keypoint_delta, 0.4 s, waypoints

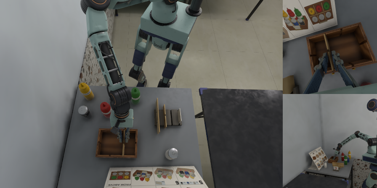R -66 812 130, 0 91 -42, -100 0 1, 17. Base. Camera 872, 3 91 42, 100 -3 0

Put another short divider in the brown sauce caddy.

R501485503504500500495500500 B500500500
